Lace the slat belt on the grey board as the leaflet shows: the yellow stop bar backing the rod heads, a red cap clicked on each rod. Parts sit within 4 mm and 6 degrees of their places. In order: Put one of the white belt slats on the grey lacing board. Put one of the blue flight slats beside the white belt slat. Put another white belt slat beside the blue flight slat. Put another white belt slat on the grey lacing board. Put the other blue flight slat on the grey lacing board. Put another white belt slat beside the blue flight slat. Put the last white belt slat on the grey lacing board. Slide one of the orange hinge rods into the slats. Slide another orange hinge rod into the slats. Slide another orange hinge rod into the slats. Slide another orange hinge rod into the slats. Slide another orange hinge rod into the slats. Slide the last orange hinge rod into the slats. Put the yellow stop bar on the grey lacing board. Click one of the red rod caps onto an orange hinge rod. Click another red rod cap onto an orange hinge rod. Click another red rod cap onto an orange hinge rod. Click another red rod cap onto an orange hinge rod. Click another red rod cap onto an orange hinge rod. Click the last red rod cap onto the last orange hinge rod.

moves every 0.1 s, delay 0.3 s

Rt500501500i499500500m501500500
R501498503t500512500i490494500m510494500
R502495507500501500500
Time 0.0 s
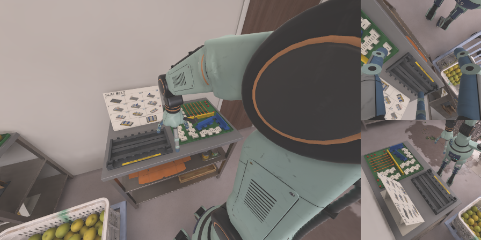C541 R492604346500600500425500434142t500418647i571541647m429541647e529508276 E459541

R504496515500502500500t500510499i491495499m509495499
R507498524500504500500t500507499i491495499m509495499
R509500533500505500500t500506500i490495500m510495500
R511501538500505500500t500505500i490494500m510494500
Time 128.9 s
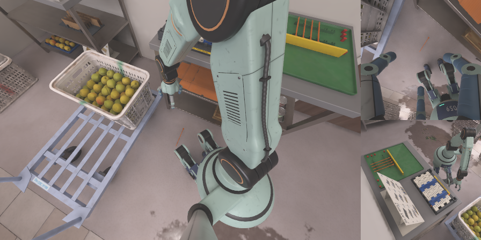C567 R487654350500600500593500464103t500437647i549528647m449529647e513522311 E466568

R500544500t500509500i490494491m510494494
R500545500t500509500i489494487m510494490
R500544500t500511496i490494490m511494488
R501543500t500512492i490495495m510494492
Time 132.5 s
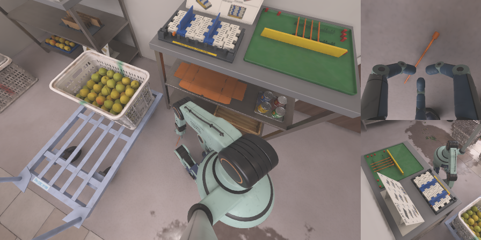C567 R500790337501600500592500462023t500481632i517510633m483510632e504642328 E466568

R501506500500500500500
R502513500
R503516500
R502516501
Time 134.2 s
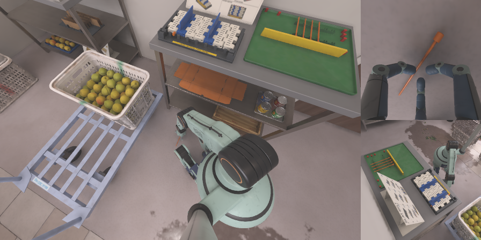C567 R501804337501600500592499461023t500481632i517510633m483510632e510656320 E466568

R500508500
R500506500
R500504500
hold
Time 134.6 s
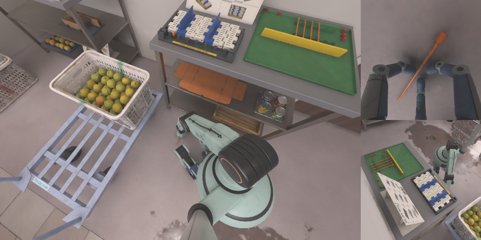C567 R501807337500600500592500461023t500481632i517510633m483510632e513661316 E466568

hold
Rt500505501i497497501m504498501
R500501500
Rt500505500i496497500
Rt500504500i496497500m504497500
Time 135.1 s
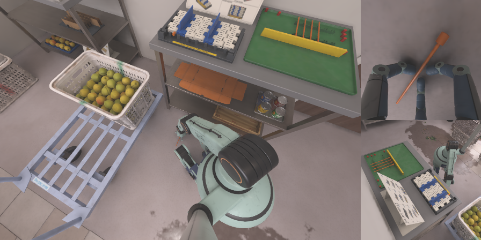C567 R501808337500600500592500461021t500482632i516510632m484510632e514663315 E466568

Rt500504500i496497500m504497500
Rt500504500i496497500m504497500
Rt500499500i496497500m504497500
Ri495497500m505497500
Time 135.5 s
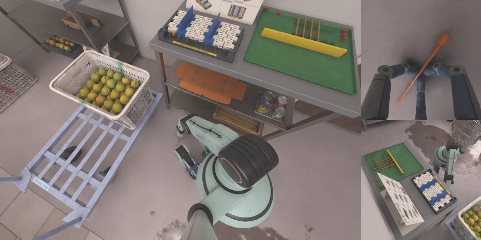C567 R501808337500600500592500461010t500488633i511507633m488507633e514662315 E466568

hold
Ri495497500m505497500
Ri495497500m505497500
Rt500501499i499499499m502499499
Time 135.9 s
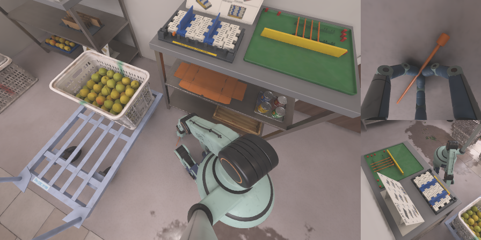C567 R501808337500600500592500461006t500486633i508505633m492505633e514662315 E466568

Rt500504498i497498497m504498497
Rt500505497i496498496m504498496
hold
hold
R500498499i496497497
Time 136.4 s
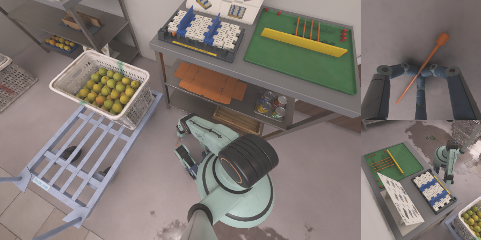C567 R501808337500600500592500461004t500487632i507505632m493504632e514663315 E466568

R500494499
R500491500
R500492500
R500495501
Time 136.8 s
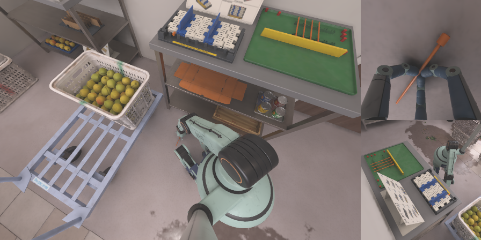C567 R501807337500600500592500461004t500487632i507505632m493504632e513661316 E466568

R500498500
R500499500
hold
hold
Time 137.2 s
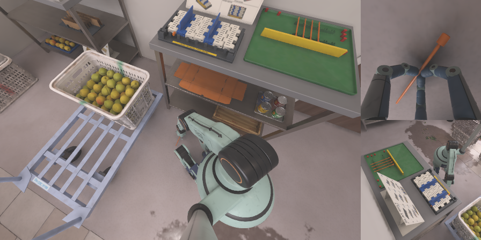C567 R501805337500600500592500461004t500487632i507505632m493504632e511658319 E466568

R499493502
R497486504
R496482506
R496480506
R494478508
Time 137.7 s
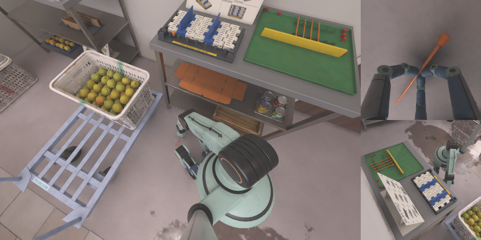C567 R501802337500600500592500461004t500487632i507505632m493504632e510654322 E466568

R491474511
R490472511
R490471511
R490471512
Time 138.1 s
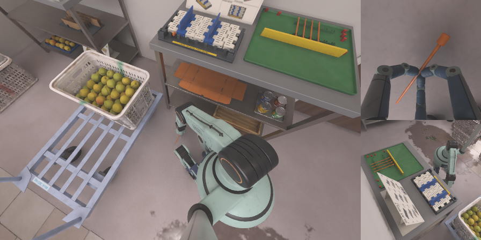C567 R498792341500600500592501461004t500487632i507505632m493504632e505644328 E466568

R490472512
R490470512
R490469511
R491466510
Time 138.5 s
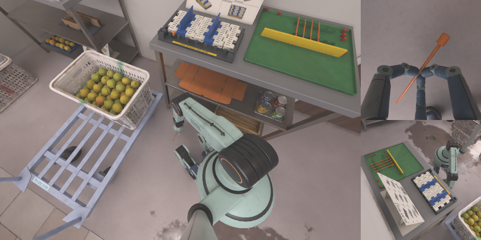C567 R493779346499600500592501461004t500487632i507505632m493504632e501631333 E466568

R493463508
R495459505
R497455503
R498453501
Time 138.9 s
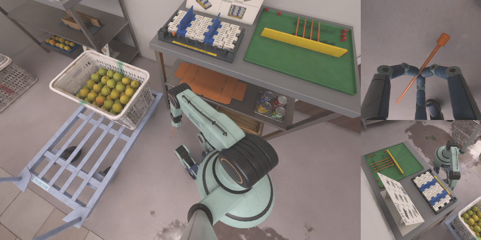C567 R490766350499600500592501461004t500487632i507505632m493504632e498616337 E466568

R499453500
R499452500
R499452500
R499452500
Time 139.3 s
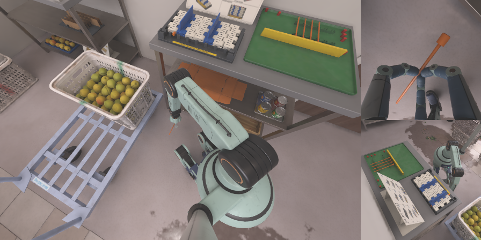C567 R489743351499600501592501461004t500487632i507505632m493504632e496595339 E466568

R499452500
R499452500
R499452500
R499452500
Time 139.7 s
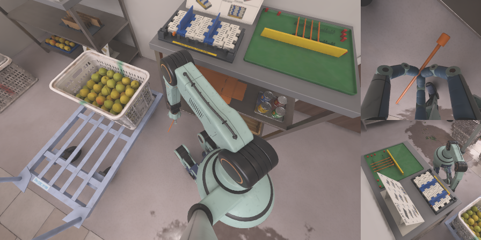C567 R488725351499600501592501461004t500487632i507505632m493504632e497575337 E466568

R499452500
R499453500
R499452500
R499452500
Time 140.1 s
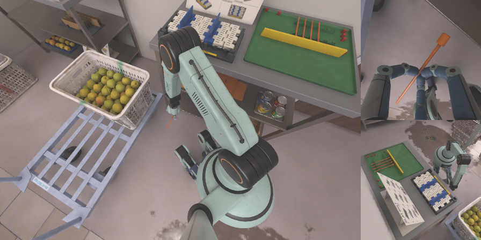C567 R488704351499600501592501461004t500487632i507505632m493504632e500555332 E466568

R499452500
R499452499
R499451500
R499452500
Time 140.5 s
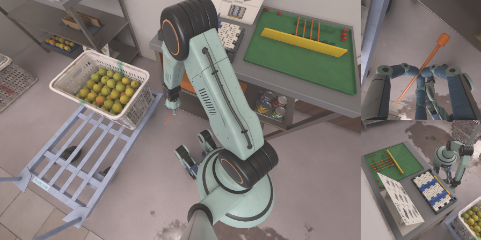C567 R488680350499600501592501461004t500487632i507505632m493504632e506537323 E466568

R499452500
R499452500
R499452499
R498453500
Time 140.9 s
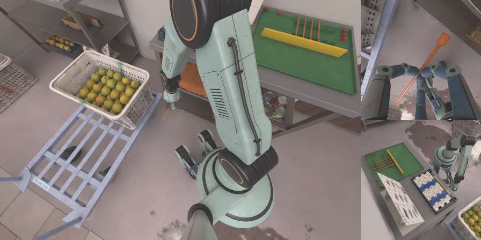C567 R487661350499600501592501461004t500487632i507505632m493504632e513523312 E466568

R499453500
R499459500
R499469500
R499484500
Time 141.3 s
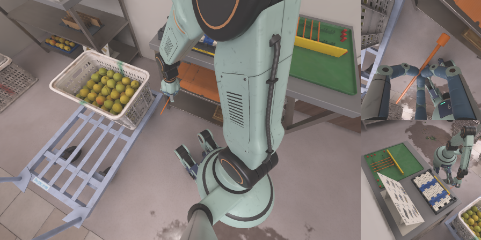C567 R487640350500600501592501461004t500487632i507505632m493504632e521512300 E466568

R500495500
hold
hold
hold
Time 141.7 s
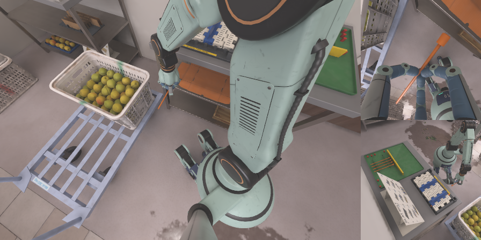C567 R487629350500600500592500461004t500487632i507505632m493504632e524510296 E466568

R500498500
R500494500e500495500
R500489500e500489499
R500484500e501485499
R501479499e502482497
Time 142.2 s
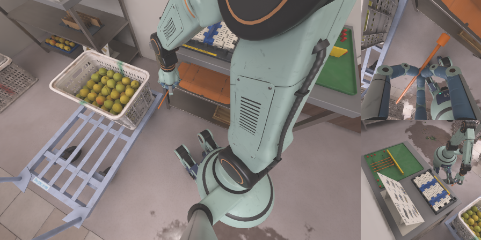C567 R487629350500600500592500461004t500487632i507505632m493504632e524509296 E466568

R501474499e503479495
R500474500e502479496
R499477500e501480498
R500480500e500481499
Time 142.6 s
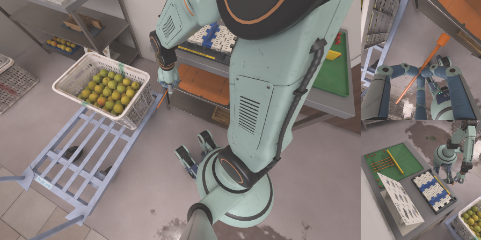C567 R486627351500600500592500461004t500487632i507505632m493504632e523510296 E466568

R500480500e500481500
R500481501e500480500
R500481501e500480500
R500481500e500480500
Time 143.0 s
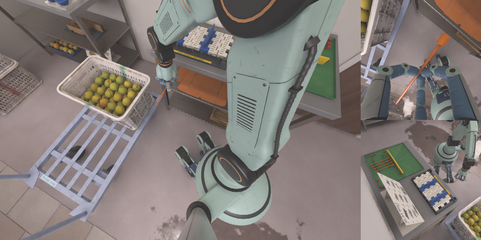C567 R484627354500600500592500461004t500487632i507505632m493504632e522509298 E466568

R500480500e500480500
R499481500e500481500
R499482500e500481500
R500483500e499481501
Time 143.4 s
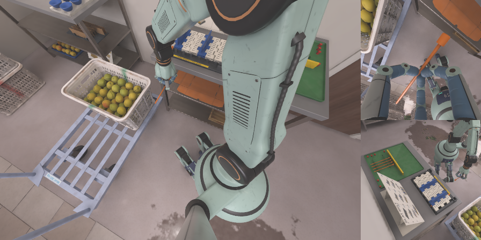C567 R482628356500600500592500461004t500487632i507505632m493504632e520510301 E466568

R500479501e500480500
R500479501e500480500
R500480500e500480500
R500481500e500481500
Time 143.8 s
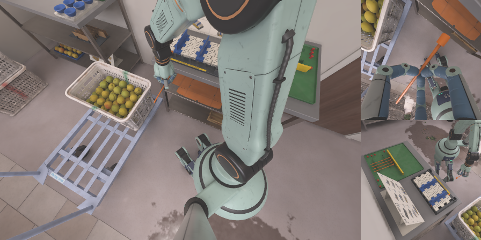C567 R481629358500600500592500461004t500487632i507505632m493504632e519511302 E466568

R499479501e500480499
R499481501e500481500
R500481500e500480500
R500480500e500479500
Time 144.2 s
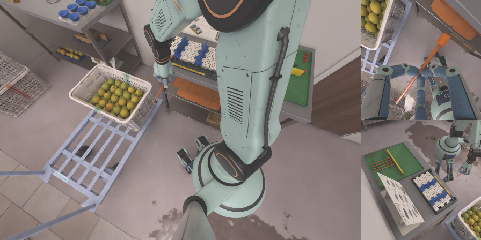C567 R480628359500600500592500461004t500487632i507505632m493504632e518511303 E466568

R500479500e500478500
R500482500e499479501
R500485500e498480503
R500490500e498484504
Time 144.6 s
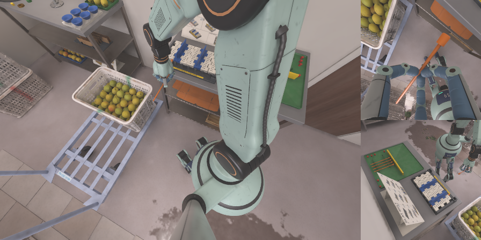C567 R480628360500600500592500461004t500487632i507505632m493504632e518511304 E466568

R501495499e499491502
hold
hold
hold
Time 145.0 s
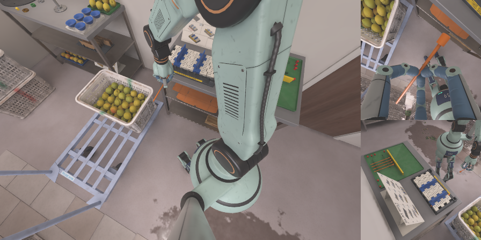C567 R480630360500600500592500461004t500487632i507505632m493504632e517512305 E466568

R499499501
hold
R500501502500493500500
R500504505500480500500
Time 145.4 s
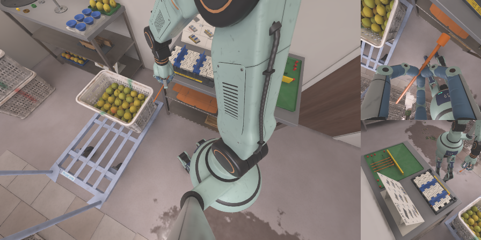C567 R480630360500600500592500461004t500487632i507505632m493504632e517512305 E466568

R499507509500467500500
R499510512500457500500
R499511513501451500500
R499512513501449500500
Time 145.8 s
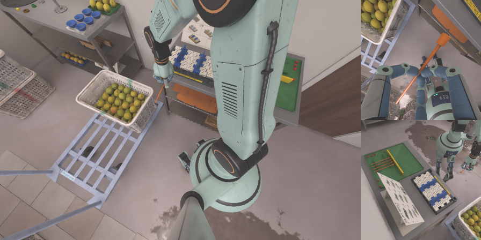C567 R480632362500600500599500488004t500487632i507505632m493504632e516513308 E466568

R499512512501448499500
R499511513500449499500
R500511513500449500500
R500511514500449500500
